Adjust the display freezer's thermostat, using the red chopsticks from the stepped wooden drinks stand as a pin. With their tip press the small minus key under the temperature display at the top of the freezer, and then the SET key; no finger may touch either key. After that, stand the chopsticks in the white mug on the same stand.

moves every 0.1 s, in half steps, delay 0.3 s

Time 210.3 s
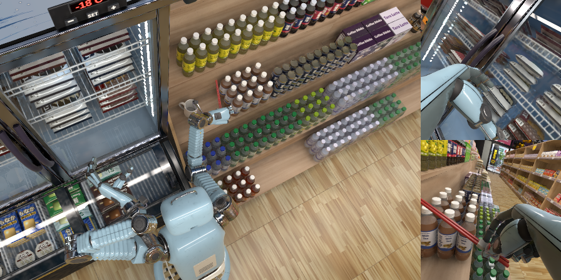C568 R567943462494592539597496524012t516574627i525603627m507602627r491564558l478562550e535960383 L451824348517522596599499483108t516477626i525345627m507345627r489344622l472344603e423857279

R501460497m500494499r499501500e503450489 L502462499e505462490
R499458498e503450489 L502458499e505462490
R500458500e503450491 L499456498e506462492
R500462500e503452491 L499460498e504464492
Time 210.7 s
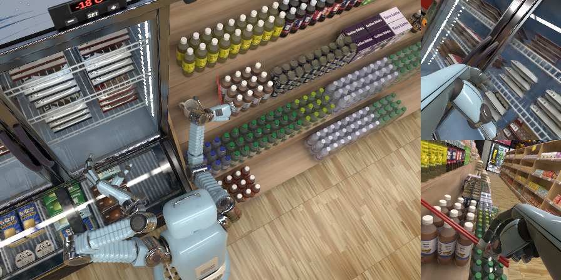C568 R567934462493592539597497524012t516574627i525603627m507602627r491564558l478562550e535948380 L451814348517522596599499483108t516477626i525345627m507345627r489344622l472344603e425848277

R500464500e503454489 L502464499e503464491
R500458500e503452491 L502460499e506462492
R499458498e504452492 L500460500e506462492
R501462497e503454491 L500462500e504464492
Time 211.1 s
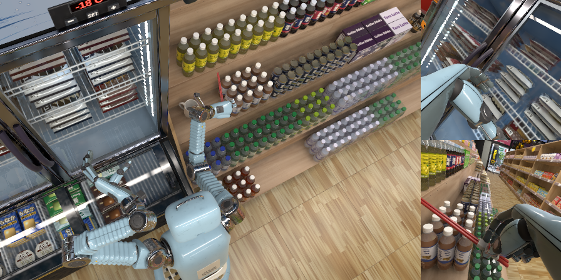C568 R566925462493592539597497524012t516574627i525603627m507602627r490565558l478562550e536936378 L451805348517522596599499483108t516477626i525345627m507345627r489344622l472344603e426840275

R500464500e503454491 L499464498e504464492
R500462500e506452492 L499462498e503464491
R502460499e506450492 L500460500e504462492
R502456499e504448492 L500458500e505460494
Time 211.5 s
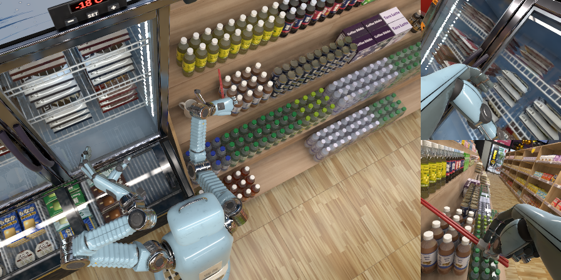C568 R566915462493592539597497524012t516574627i525603627m507602627r490565558l478562550e537923376 L451795348517522596599499483108t516477626i525345627m507345627r489344622l472344603e427829273

R500458500e504450492 L500458500e505460494
R500462500e504452492 L500462500e504462492
R500462500e504454492 L501462502e505462494
R500460500e505454494 L500460500e505462496
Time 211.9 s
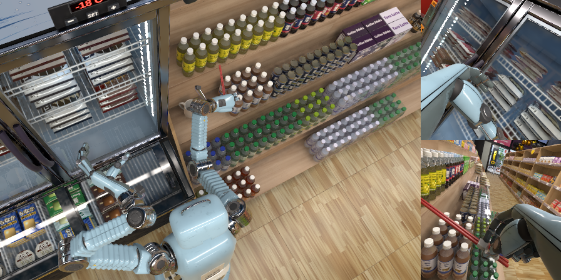C568 R566907462493592539597497524012t516574627i525603627m507602627r490565558l478562550e537914375 L451787348517522596599499483108t516477626i525345627m507345627r489344622l472344603e428823272

R502462499e505454494 L500462500e503464497
R502460499e505454494 L500462500e503462497
R500460500e505452496 L500460500e503462497
R500460500499500498500e505452496 L500460500e504462499
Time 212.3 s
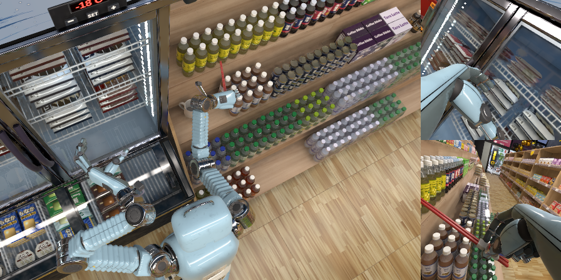C568 R566898462493592539597497524012t516574627i525603627m507602627r490565558l478562550e538903373 L451779348517522596599499483108t516477626i525345627m507345627r489344622l472344603e429814271

R500464500e505454494 L500462500e504462499
R500464500e505454496 L499462503e502462499
R499466498e507456496 L499464503497500499500e501464497
R500470500e506458494 L500472500e501466496
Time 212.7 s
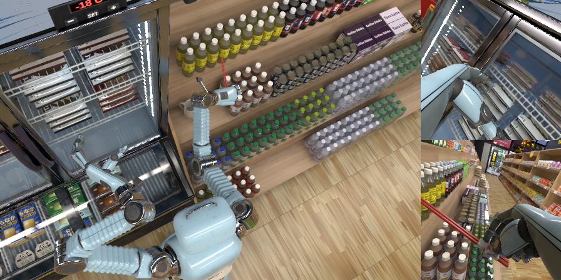C568 R566890462494592539597496524012t516574627i525603627m507602627r490565558l478562550e539893372 L450770349517522596599499483108t516477626i525345627m507345627r489344622l472344603e429806270

R500478500e505466494 L500478500500500500500e497476497
R500486500e503480497 L498486501e499488503
hold
hold
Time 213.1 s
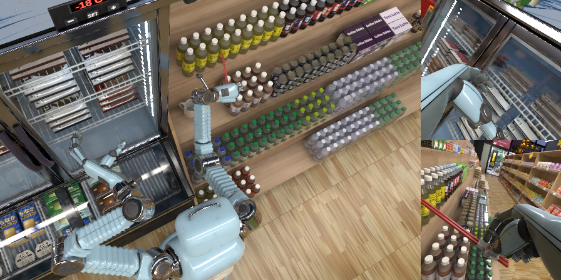C568 R566883462494592539597496524012t516574627i525603627m507602627r490565558l478562550e541883371 L450763349517523596599498483108t516477626i525345627m507345627r489344622l472344603e430798270

hold
hold
hold
R497488484501500496500
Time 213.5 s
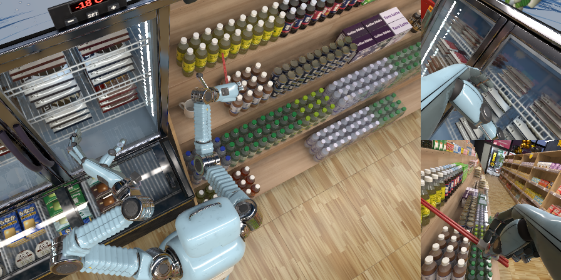C568 R566882462494592539597496524012t516574627i525603627m507602627r490565558l478562550e541881370 L450762350517523596599498483108t516477626i525345627m507345627r489344622l472344603e429796270

R493474464505498488500
R489460445509498481500
R485448431511498476500
R480440424513498473500
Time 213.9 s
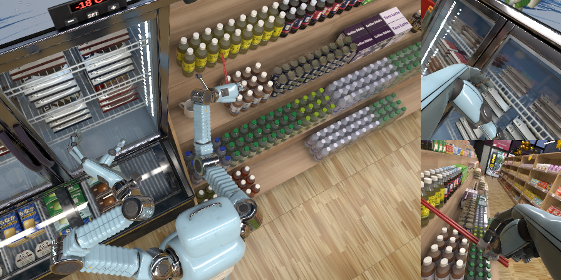C568 R566880460496592540597493524012t516574627i525603627m507602627r490565558l478562550e541881370 L450762350517523596599498483108t516477626i525345627m507345627r489344622l472344603e429796270

R479436421512500471500
R479432421511502469500e505528477
R476430424511502469500e518524490
R475430428511504467500e512516492
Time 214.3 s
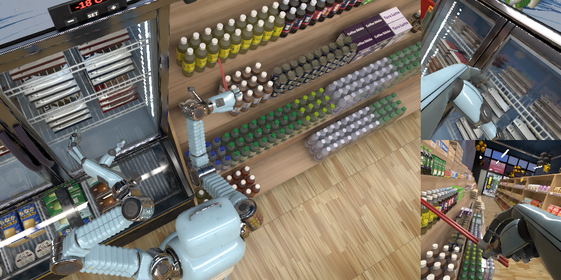C568 R563868445512587548593473525012t516574627i525603627m507602627r490565558l478562550e538890361 L450762349517523596599498483108t516477626i525345627m507345627r489344622l472344603e429796270

R475430428511504467500
R473428429511504467500
R472426431511504467500
R471424436508506466500
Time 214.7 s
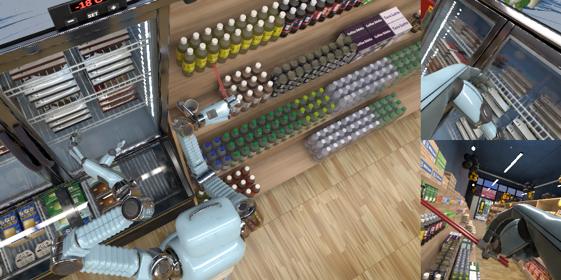C568 R559852429533576555584449520012t516574627i525603627m507602627r490565558l478562550e540895357 L450762349517523596599498483108t516477626i525345627m507345627r489344622l472344603e429796270

R470424438508506466500
R468424439510506465500
R469422441510506465500e510486524
R467420443510506465500e518478536
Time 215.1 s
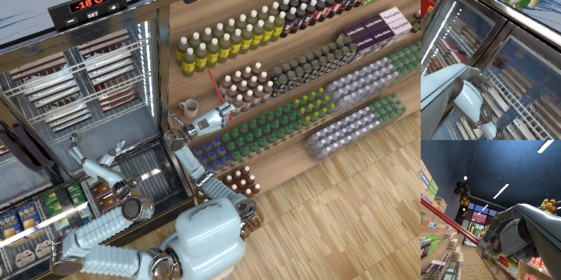C568 R552832412554559560567426512012t516574627i525603627m507602627r490565558l478562550e539896356 L450762349517523596599498483108t516477626i525345627m507345627r489344622l472344603e429796270

R468420445508506464500e519472540
R466420446508504464500e520464544
R464420446510504463500e522454550
R464420451510506463500e513456540
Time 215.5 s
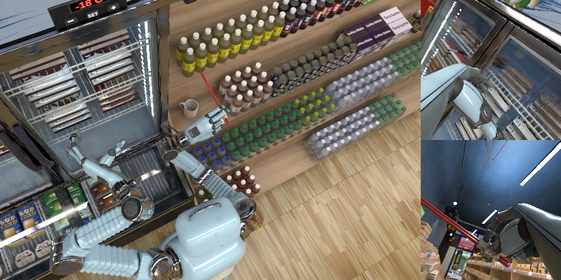C568 R546817401568541561548412505012t516574627i525603627m507602627r490565558l478562550e540893360 L450762349517523596599498483108t516477626i525345627m507345627r489344622l472344603e429796270

R462420453508506464500e500462525
R462418453508504464500
R460418454508504464500
R460420458510504465500e485474507
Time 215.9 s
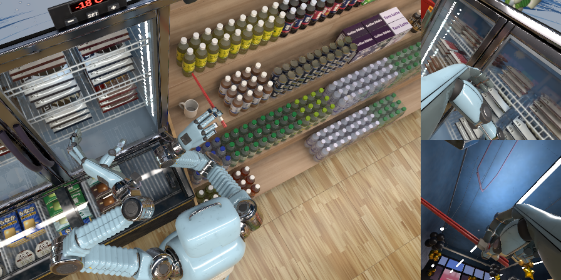C568 R539798389578517560523403499012t516574627i525603627m507602627r490565558l478562550e543884369 L450762349517523596599498483108t516477626i525345627m507345627r489344622l472344603e429796270

R458418461510504463500e488472508
R458418461510502463500
R456418461510502463500
R455420464510502463500
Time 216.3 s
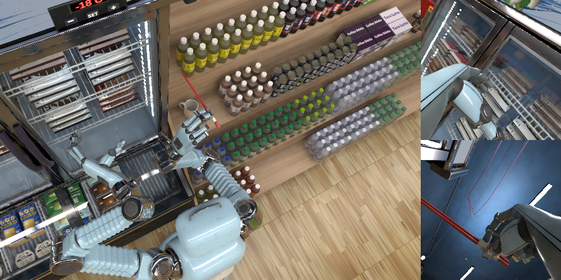C568 R530779379581493558496400493012t516574627i525603627m507602627r490565558l478562550e540877372 L450762349517522596599498483108t516477626i525345627m507345627r489344622l472344603e429796270

R454420466510502463500
R452418469510500463500e495444516
R451418469510500465500e497438518
R449420472512500465500e500434515
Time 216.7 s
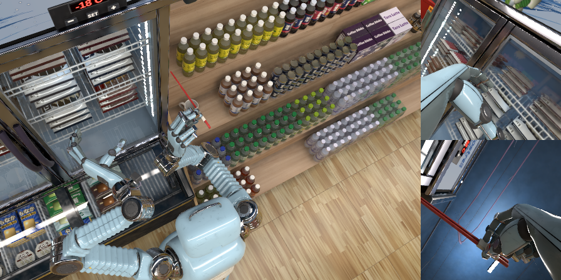C568 R519760371577468555470406487012t516574627i525603627m507602627r490565558l478562550e537868374 L450762349517522596599498483108t516477626i525345627m507345627r489344622l472344603e429796270

R448420474512500465500e505430515
R445422477513498467500e509424514
R442422481513498467500
R440422483515498466500
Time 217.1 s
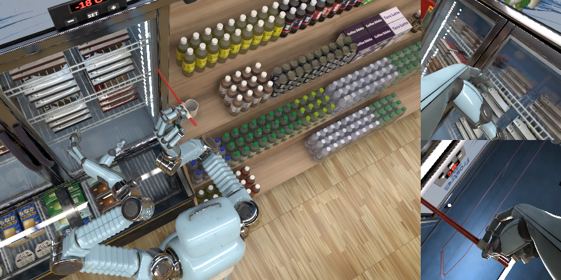C568 R507741364567445550446418481012t516574627i525603627m507602627r490565558l478562550e535855377 L450762349517522596599498483108t516477626i525345627m507345627r489344622l472344603e429796270

R439424486517498467500
R436428489518498469500
R432430492520496471500
R429430495523496472500
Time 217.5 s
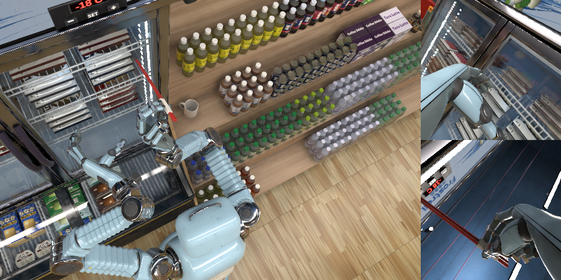C568 R493723359551426544429435473012t516574627i525603627m507602627r490565558l478562550e537838379 L450762349517522596599498483108t516477626i525345627m507345627r489344622l472344603e429796270

R428434497524496476500
R431440501525496480500
R434450504526498481500 L500500500
R445468507521500485500
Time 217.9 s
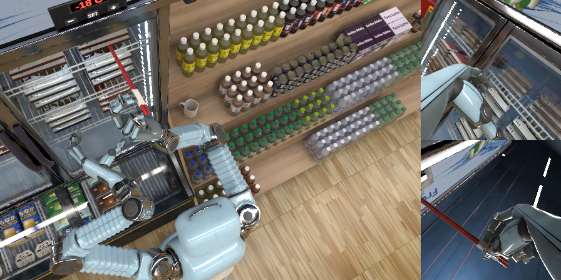C568 R477707356534411531418456463012t516574627i525603627m507602627r490565558l478562550e538821377 L450762349517522596599498483108t516477626i525345627m507345627r489344622l472344603e429796270

R458484507512500490500e454490454
R480492504505498494500
hold
hold
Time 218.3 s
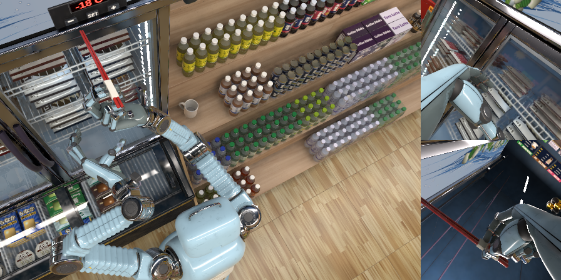C568 R463698356523404515415472456012t516574627i525603627m507602627r490565558l478562550e524817365 L450762349517522596599498483108t516477626i525345627m507345627r489344622l472344603e429796270

hold
R493506511
R490512522
R489510524
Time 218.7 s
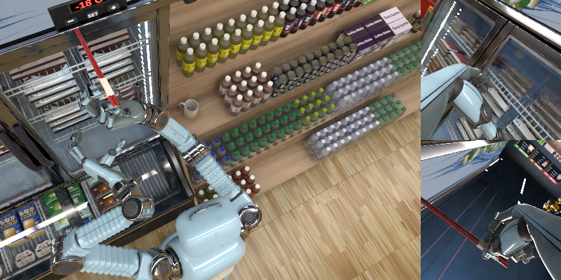C568 R462697356522403514414474455012t516574627i525603627m507602627r490565558l478562550e522815362 L450762349517523596599498483108t516477626i525345627m507345627r489344622l472344603e429796270

R490504520
R490500516
R494500514
R497500509
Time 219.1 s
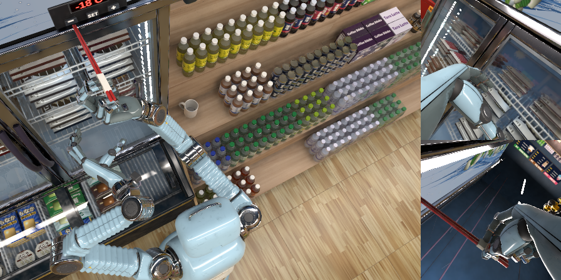C568 R460699361522403514414474455012t516574627i525603627m507602627r490565558l478562550e520817361 L450762350517523596599498483108t516477626i525345627m507345627r489344622l472344603e429796270

R501500504
R512500490
R528500483
R549498497
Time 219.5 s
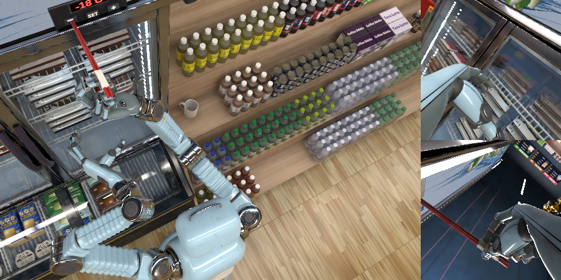C568 R459699363522403514415474455012t516574627i525603627m507602627r490565558l478562550e518816359 L450762349517522596599498483108t516477626i525345627m507345627r489344622l472344603e429796270

R566498515
R557500522
R538500515
R516500505
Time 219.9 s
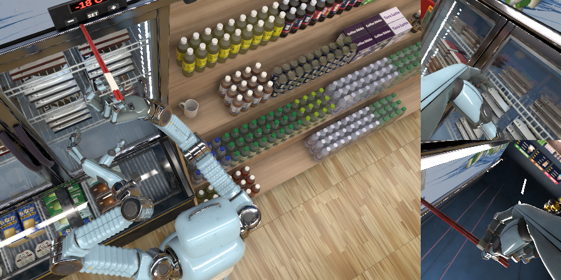C568 R466699362522403515414474455012t516574627i525603627m507602627r490565558l478562550e523818365 L450762349517522596599498483108t516477626i525345627m507345627r489344622l472344603e429796270

R504500499
hold
hold
hold
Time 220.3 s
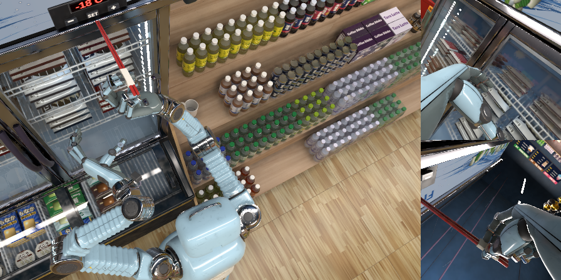C568 R473699365521403514414474455012t516574627i525603627m507602627r490565558l478562550e531819371 L450762349517523596599498483108t516477626i525345627m507345627r489344622l472344603e429796270

hold
R498496507
R494494514
R492496515
R492500513
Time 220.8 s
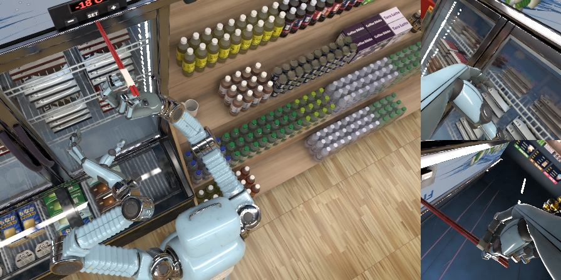C568 R473699365522403514414474455012t516574627i525603627m507602627r490565558l478562550e530819371 L450762349517523596599498483108t516477626i525345627m507345627r489344622l472344603e429796270

R493500513
R495500512
R498500507
R501500502
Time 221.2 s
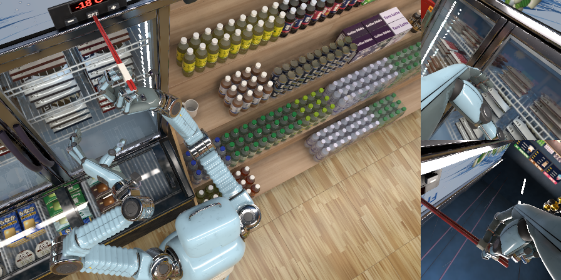C568 R471698368522403514414474455012t516574627i525603627m507602627r490565558l478562550e528818369 L450762349517522596599498483108t516477626i525345627m507345627r489344622l472344603e429796270

R507498489
R516498476
R520500471
R516500472
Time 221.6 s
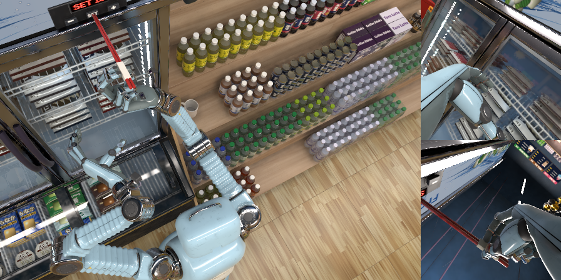C568 R471698368522403514414474455012t516574627i525603627m507602627r490565558l478562550e528818368 L450762349517523596599498483108t516477626i525345627m507345627r489344622l472344603e429796270

R509500482
hold
hold
hold
